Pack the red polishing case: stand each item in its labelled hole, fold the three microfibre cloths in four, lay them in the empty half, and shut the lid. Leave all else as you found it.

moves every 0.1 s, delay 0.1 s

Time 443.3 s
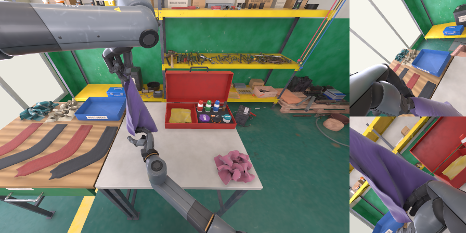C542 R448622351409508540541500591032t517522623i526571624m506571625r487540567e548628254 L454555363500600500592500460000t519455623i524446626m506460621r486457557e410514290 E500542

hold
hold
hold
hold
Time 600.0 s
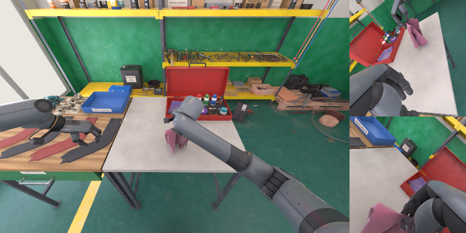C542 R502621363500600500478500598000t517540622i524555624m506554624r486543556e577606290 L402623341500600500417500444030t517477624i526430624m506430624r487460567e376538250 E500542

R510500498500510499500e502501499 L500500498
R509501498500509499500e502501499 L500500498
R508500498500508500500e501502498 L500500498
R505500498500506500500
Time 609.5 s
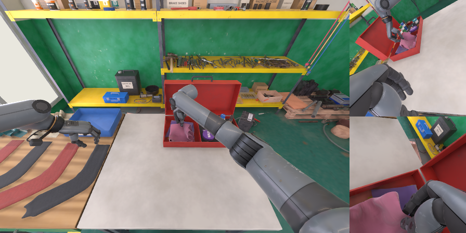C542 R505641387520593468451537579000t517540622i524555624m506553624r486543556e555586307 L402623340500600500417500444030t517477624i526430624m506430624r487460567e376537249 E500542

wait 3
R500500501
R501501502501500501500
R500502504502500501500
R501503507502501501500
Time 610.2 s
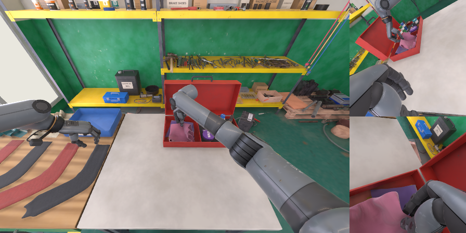C542 R506641388519593469451536579000t517540622i524555624m506553624r486543556e555586307 L402623340500600500417500444030t517477624i526430624m506430624r487460567e376537249 E500542

R500503508503501502500
R500504509504501503500
R501504510504501502500
R501504509504501502500i498481492
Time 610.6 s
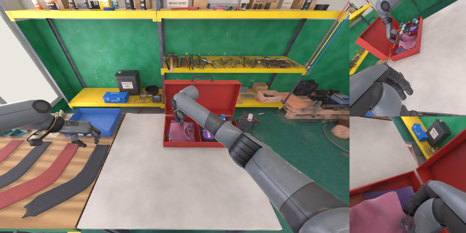C542 R505643393515595474451530582000t517540622i524555624m506553624r486543556e554586307 L402623340500600500417500444030t517477624i526430624m506430624r487460567e376537249 E500542

R500504509504501502500
R501504509504502502500t505531485
R501504508504502502500t505531484m500484490
R500505507504502502500m500483490
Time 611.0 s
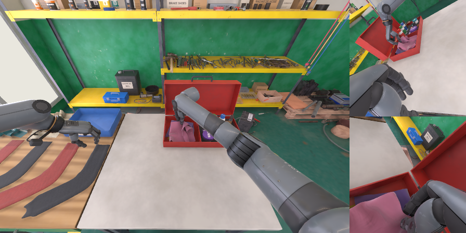C542 R505645396512597479452525584000t517540622i524554625m506553624r486543556e553586307 L402623340500600500417500444030t517477624i526430624m506430624r487460567e376537249 E500542

R500505507504502502500t505532484i498480491
R500505507505501502500
R500505507505501502500
R501505506504502502500
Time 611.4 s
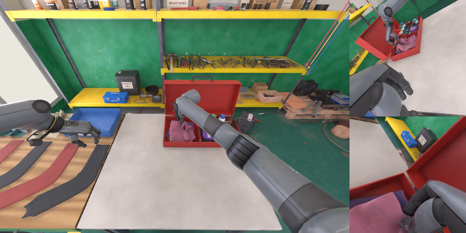C542 R505647400509598485454518587000t517540623i524554625m506553625r486543556e553588307 L402623340500600500417500444030t517477624i526430624m506430624r487460567e376537249 E500542

R501505505503503502500t505532483m500482490
R500504504503502501500
R500503503502501501500
hold
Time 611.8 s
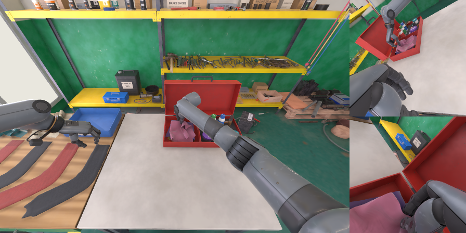C542 R505649402505599489456512589000t517540623i524554625m506553625r486543556e552589306 L402623340500600500417500444030t517477624i526430624m506430624r487460567e376537249 E500542

R501501501
hold
hold
hold
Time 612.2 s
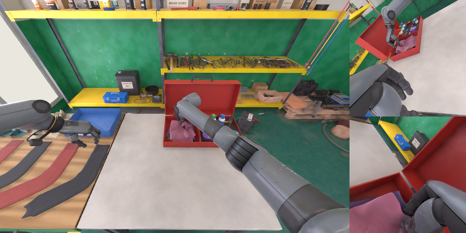C542 R505650402505599489456512589000t517540623i524554625m506553625r486543556e552588306 L402623340500600500417500444030t517477624i526430624m506430624r487460567e376537249 E500542

hold
Rt504529486i499483492m500485491r500500501
Rt502512495i500495497m500497496r500499505
Rt501492500i501511500m500511499r500498508
Rt500484501i501515500m500515500r500500507
Rt500481502i501515500m500516501r500499505
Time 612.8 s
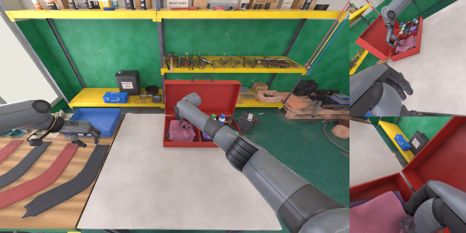C542 R505650403505599489456512589011t517534623i525563625m506562624r487541563e552588306 L402623340500600500417500444030t517477624i526430624m506430624r487460567e376537249 E500542

Rt499489501i501507500m500508501r500499503
Rt500497500i500501500m500502500r500499502
hold
Rm500499500
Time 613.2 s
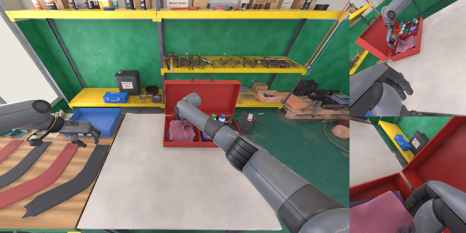C542 R505650403505599489456512589028t517524623i526569625m506569625r487540566e552588306 L402623340500600500417500444030t517477624i526430624m506430624r487460567e376537249 E500542

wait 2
R500497499501500500500
R500492499
R500486499502499501500
R500481499503497502500
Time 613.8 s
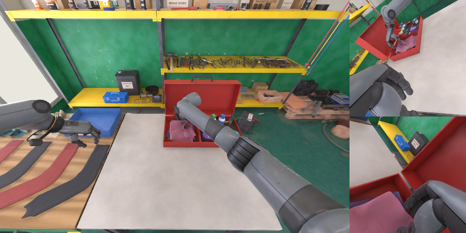C542 R505647402505599490456511589028t517524623i526569625m506569625r487540566e555589306 L402623340500600500417500444030t517477624i526430624m506430624r487460567e376537249 E500542

R502481496503495501500e519500499
R502483493502493501500
R503489491501491502500
R503493489501490502500
